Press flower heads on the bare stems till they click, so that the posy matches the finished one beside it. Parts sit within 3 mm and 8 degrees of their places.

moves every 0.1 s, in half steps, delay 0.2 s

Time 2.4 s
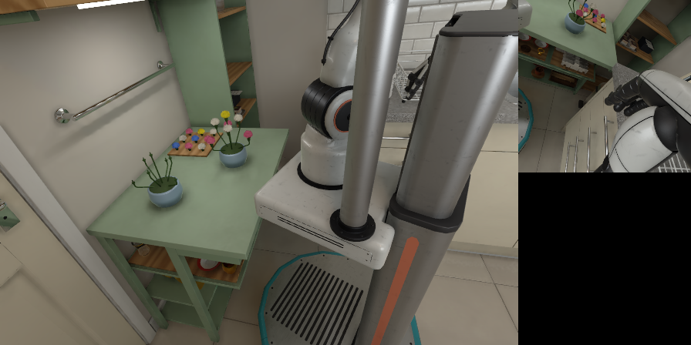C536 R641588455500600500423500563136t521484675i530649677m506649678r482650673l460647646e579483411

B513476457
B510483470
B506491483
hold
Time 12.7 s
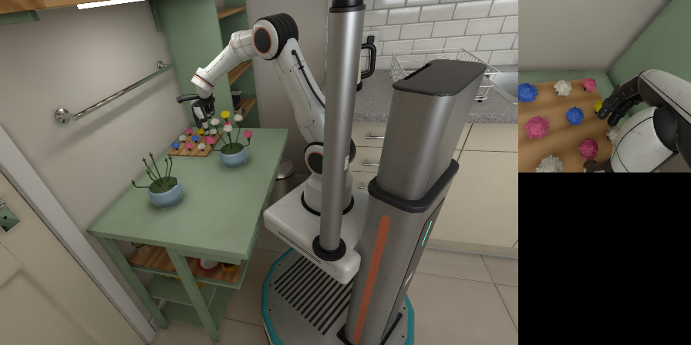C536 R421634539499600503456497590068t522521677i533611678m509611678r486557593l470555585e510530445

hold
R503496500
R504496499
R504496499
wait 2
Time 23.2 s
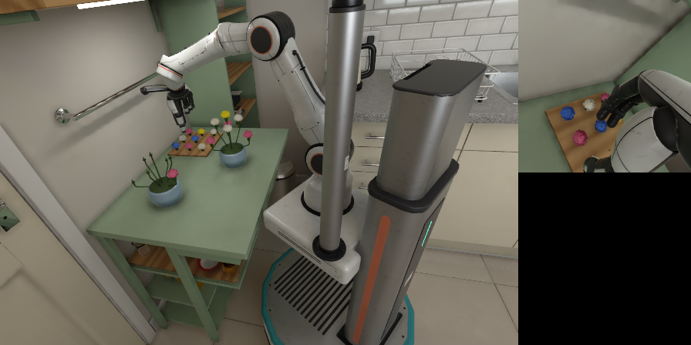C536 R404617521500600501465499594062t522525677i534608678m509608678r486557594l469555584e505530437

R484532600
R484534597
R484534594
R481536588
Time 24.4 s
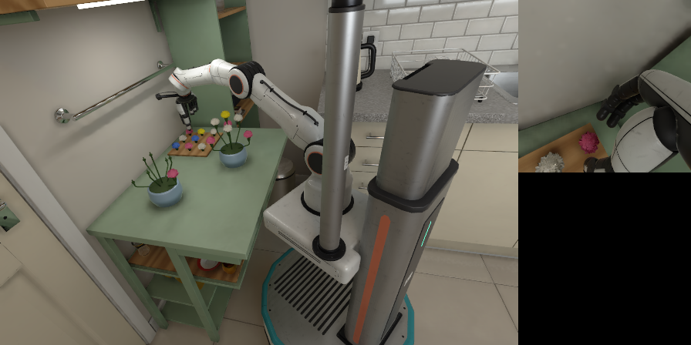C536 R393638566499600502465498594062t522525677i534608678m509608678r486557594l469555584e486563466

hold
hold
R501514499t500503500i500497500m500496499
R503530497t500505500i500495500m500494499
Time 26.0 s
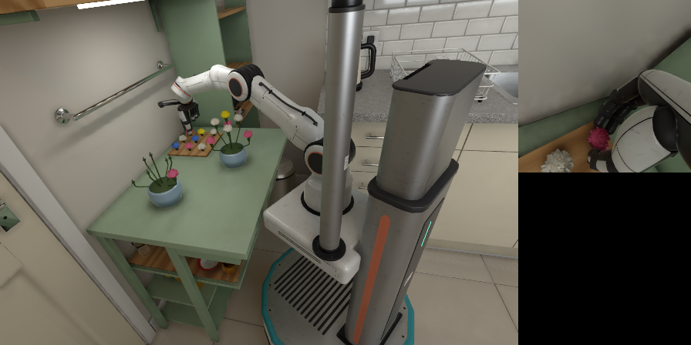C536 R393646566499600503465497594034t521538677i534592678m509593678r486557594l469555584e485565466

Rt502526493i498487496m499491495r500500496l501501496
Rt502520495i498490497m499492497r500500496
Ri498489497m500491497r500500496l501501496
Rm500492497r500500496
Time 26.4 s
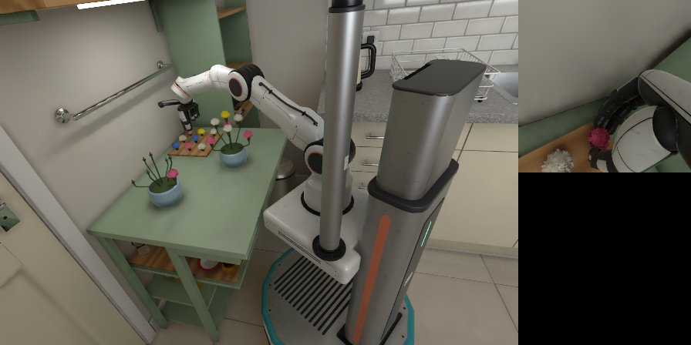C536 R393646566499600503465497594030t521540676i534592678m508592677r486557590l470556581e485565466

Rr500501496l501501497
Rr500501496l500501497
R501496499
R501486499r500501496l500501497
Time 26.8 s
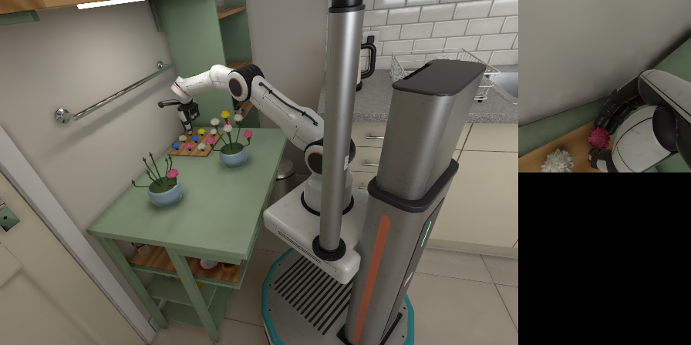C536 R393646566499600503465497594030t521540676i534592678m509592677r486558585l470558577e485565466

R502474496
R499460484r499501497l500501497
R500454467
R501448448r499502498
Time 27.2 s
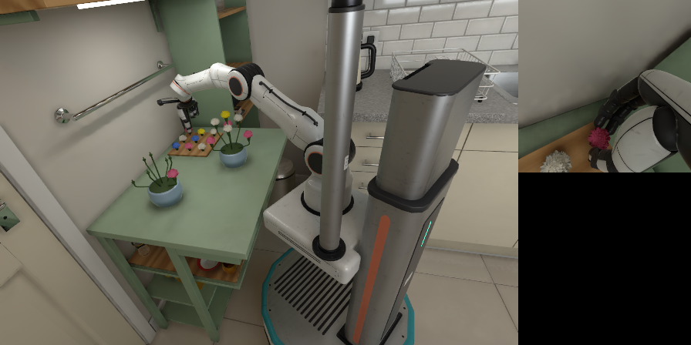C536 R393641565499600503465497594030t521540676i534592678m509592677r486559581l469559573e486562465

R504446431500498500500
R505446417499496499500t502520495m500491497r500502499
R505448408499494499500t502523494i498488497m500490497
R505450405499494499500t502525493i498486496m500489496
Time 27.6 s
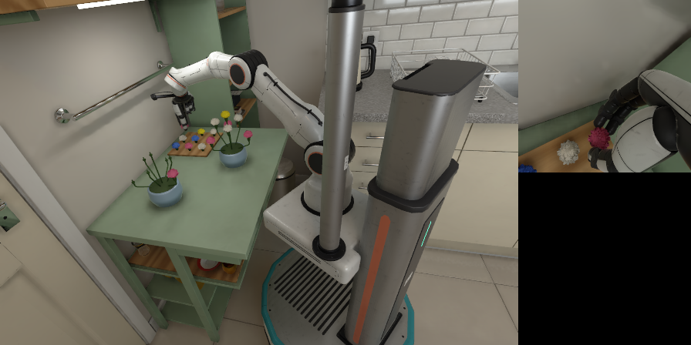C536 R393630550498600503464496593030t521540676i534592678m509592677r486560580l469559572e490549456

R505452405499494499500t502526492i498485496m499488495
R505454403497492497500
R505456403497490497500
R504456401499490499500
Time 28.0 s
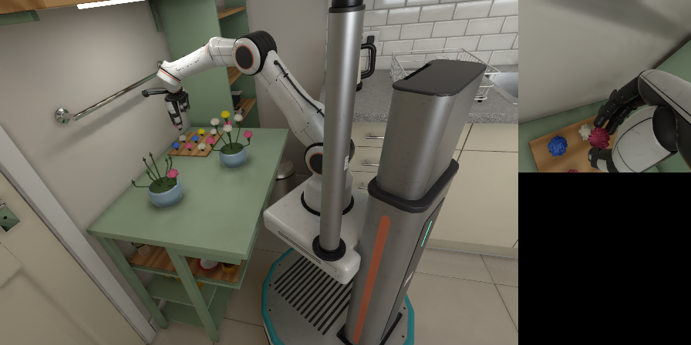C536 R394620530498600504459496591030t521541676i534592678m508592677r486561579l469559572e497536443

R502458402499492499500
R499460400496492498500
R498460401496490498500
R497460399499490499500
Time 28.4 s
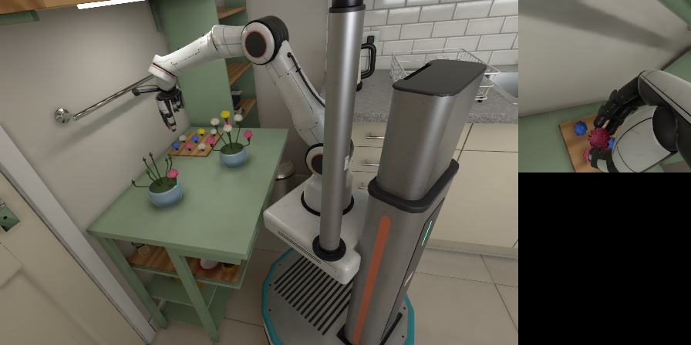C536 R394611508498600504454496588030t521541676i534592678m508592677r486561579l469559572e505528433

R494462399499490499500
R492466398497492500500
R491468399497492500500
R490472398499490499500
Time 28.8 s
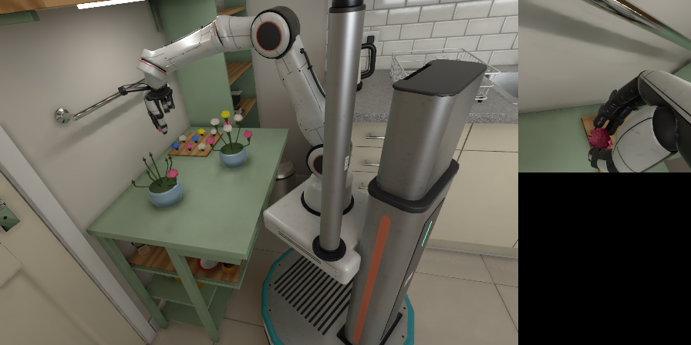C536 R392603486498600504448496585030t521541676i534592678m508592677r486561579l469559572e511524424

R487474398497490497500
R483480396496492498500
R480486396497494500500
R477498399499494499500
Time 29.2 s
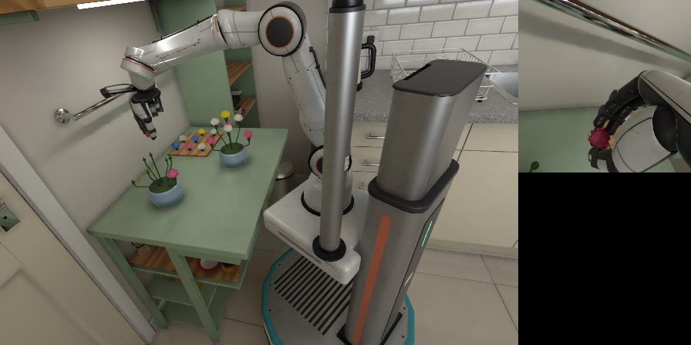C536 R389598464498600503442497582030t521541676i534592678m508592677r486561579l469559572e514522419

R473510400499494499500
R472526411
R475536423
R478544441
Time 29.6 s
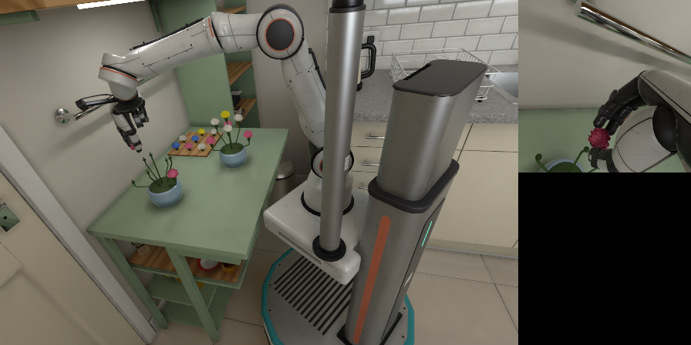C536 R383600443499600503440496580030t521541676i534592678m508592677r486561579l469559572e510524414

R485544457499500501500
R490538471498500504500
R494528481
R498518489
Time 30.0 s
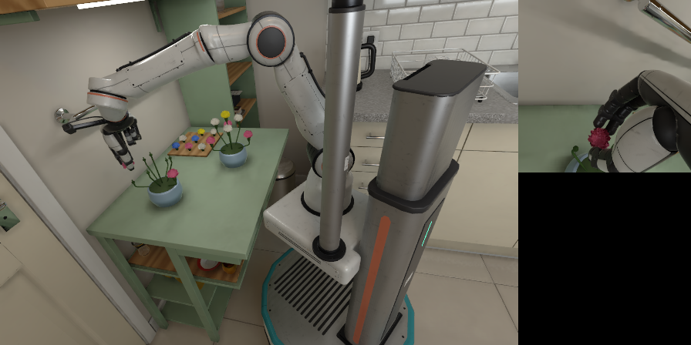C536 R379610432498600503440496580030t521541676i534592678m508592677r486561579l469559572e505526411

R499510493
hold
hold
hold
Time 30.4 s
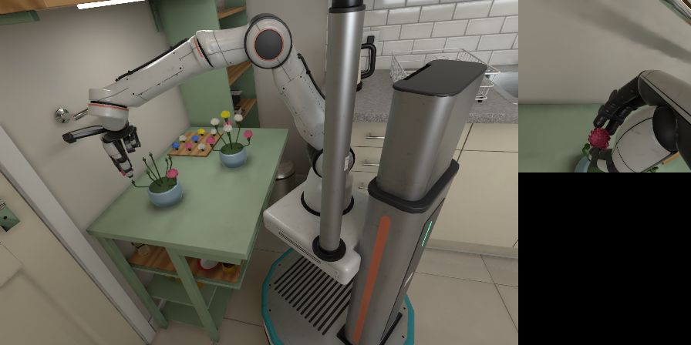C536 R378613430497600503440496580030t521541676i534592678m508592677r486561579l469559572e504526411

R503498500
R503500500501500501500
R504504502
R504508502503500503500
R504512502
R503514500
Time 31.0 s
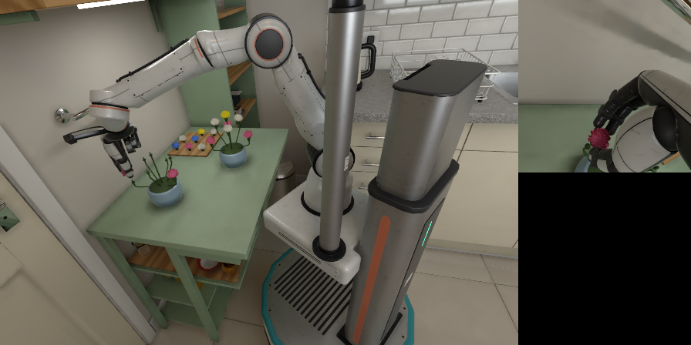C536 R378614431496600504440495580030t521541676i534592678m508592677r486561579l469559572e505526411

R503516500
R503518500
R503518500
R503518503
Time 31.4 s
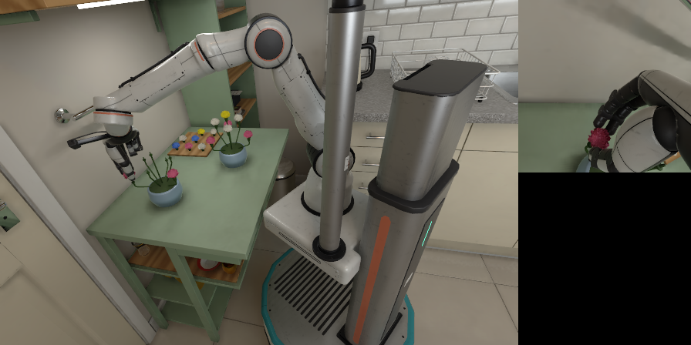C536 R378617431496600504440494580030t521541676i534592678m508592677r486561579l469559572e504527411

R504522502
R504524502
R503514500t503527492i498486496m500489496
R504504502
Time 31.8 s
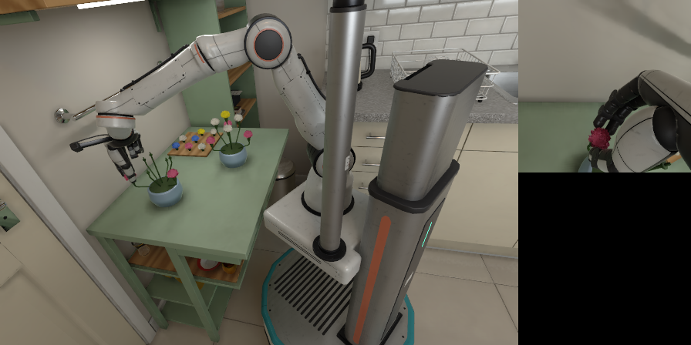C536 R378619431495600504440493580030t520541676i534592678m508592677r486561579l469559572e504527411

R504498502
R501492501
R501490501
hold
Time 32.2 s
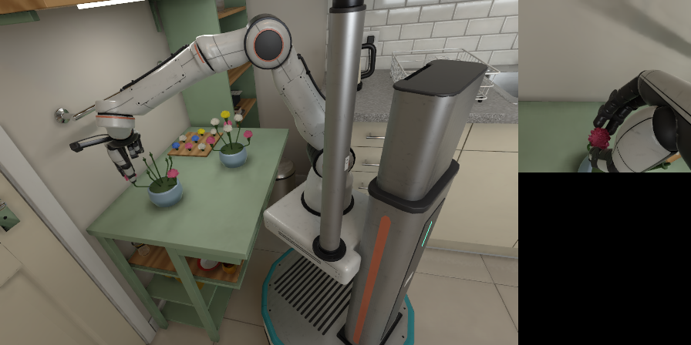C536 R378618431496600504440494580030t521541676i534592678m508592677r486561579l469559572e504527411

hold
R503494500t501514497i499493498m500494498
Rt500499500i500499500m500499500
R503486500i500501500m500501500
R503474500t500499500i500502500m500502500
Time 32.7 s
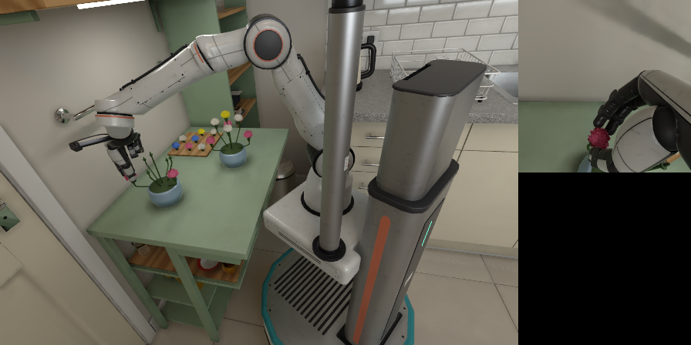C536 R378618431496600504440494580031t521540677i534592678m509593678r486561579l469559572e504526411

R501458504t500498500i500503500m500503500
R502448514t500494500i500507500m500507500r500498505l501498504
R507444537t500489500i500511500m500512500l500498504
R513448559499502499500t501488500i499512500m500512500r500496506l501497508
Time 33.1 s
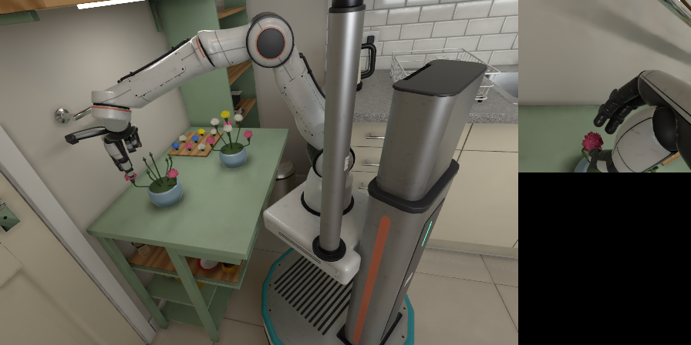C536 R378610432495600504440494580038t521537677i534596678m509596678r486560581l469559573e506526411

R518460579r500498507l500499505
R521476593500502500500r500499506l500500505
R525494600500504500500t500498500r500501505l500500502
R527504600500506500500r500500503l501500502
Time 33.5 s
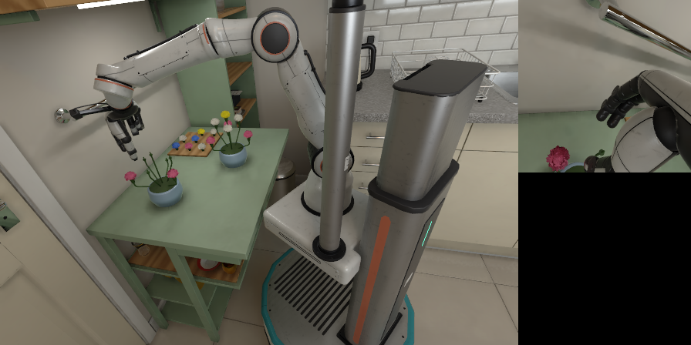C536 R382601448496600504441495580061t521526677i533608678m509608678r486557590l469556581e510524415

R529514599r500500503l501500502
R529518596500504500500l501500502
R530524595500506500500l500499502
R529530593
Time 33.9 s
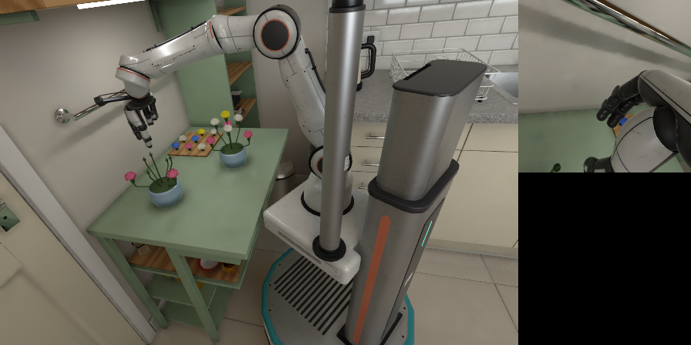C536 R387604470497600503443496582062t521525677i533608678m509608678r486557593l470556583e511524421

R531536592501504499500
R531538592501504499500l501500500
R531540589501504499500
R529544587500504500500
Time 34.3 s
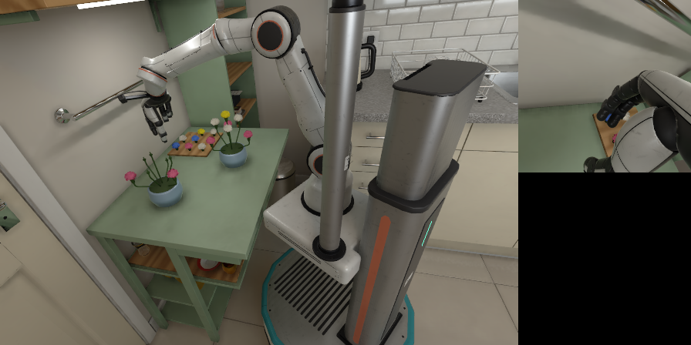C536 R393612490498600502446497584062t521525677i533608678m509608678r486557594l469555585e510525427

R528548586501504501500
R528550583
R525552577
R521552570
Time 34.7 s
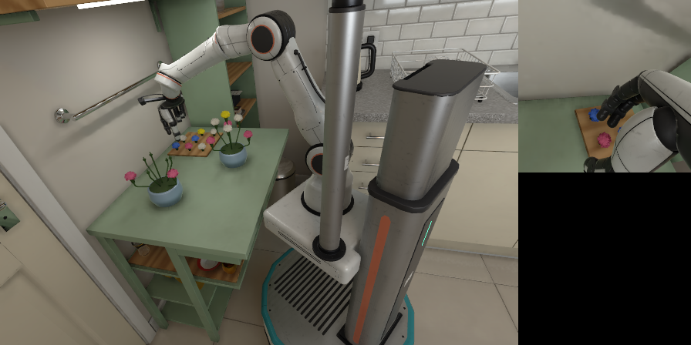C536 R399623509499600502447498585062t521525677i533608678m509608678r486557594l470555584e507528434

R515548554
R511542544
R505534531
R501526521
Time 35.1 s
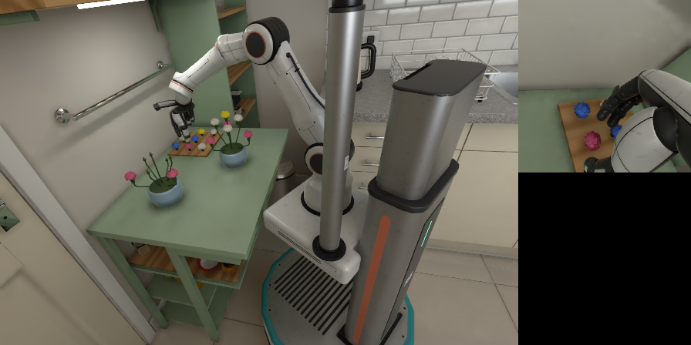C536 R402634522499600502447498585062t521525677i533608678m509608678r486557594l470555584e503532441

R497516511
R498510504
R500504500
hold
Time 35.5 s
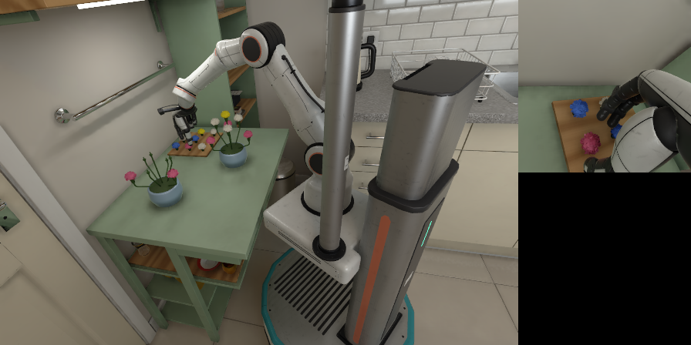C536 R401639525499600502447497585062t521525677i533608678m509608678r486557594l470555584e501534443

hold
R500514500t500503500i500496500m500498500
R500528500t500505500i500494500m500495500
R500530500t500505500i500494500
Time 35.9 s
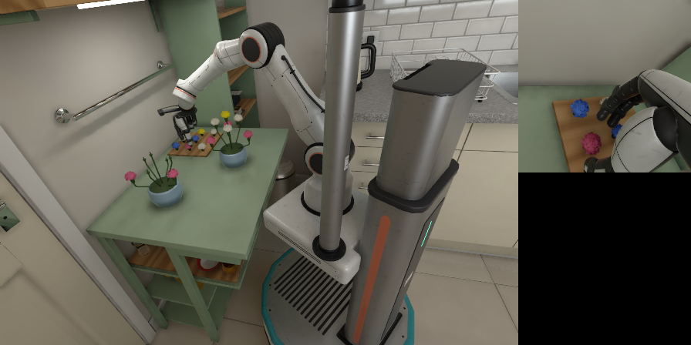C536 R401640525499600503448497585061t521525677i533607678m509608678r486557594l470555584e500535444

R503518500t500504500i500494500m500495500
R503510500t500504500i500494500m500495500
R503506500t500504500i500494500m500495500
Rt500504500i500494500m500495500
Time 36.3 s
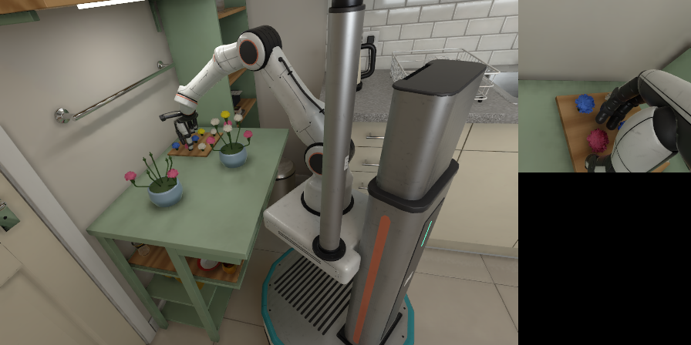C536 R401645526499600503447497585048t521531677i533599678m509601678r486557594l470555584e499536445

Rt500504500i500494500m500496500
Rt500504500i500494500m500496500
Rt500505500i500493499m500496500
Rt500505500i500499499m500496500
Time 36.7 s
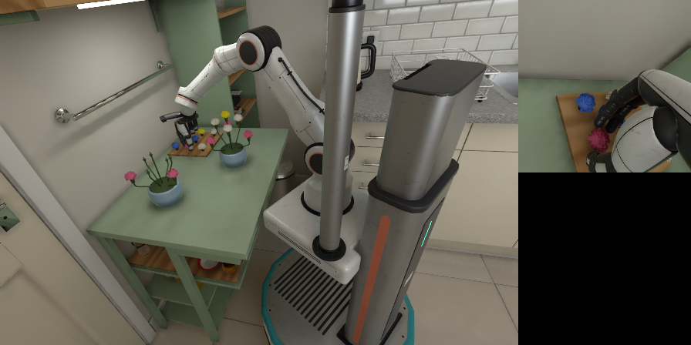C536 R401646526499600503448497585036t522536677i533592679m508595678r486557594l470555584e499536445

Rt499500500m500496500
Rm500495500
Rt500507498i500497499m500499499
Rt502518496i499492498m500495498r500501496l500501497
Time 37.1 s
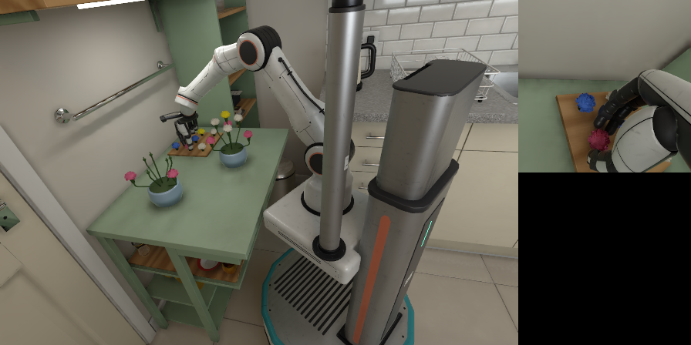C536 R401646526499600503448497585033t521536677i534591678m508591678r486557594l470555584e499536445

Rt502523495i499490498m500493497r500500496l501500496
Rt502520495m500492497r500500496l501501496
Ri498489497m500491496r500500496l501501496
Rt502519495m500490496r500500496
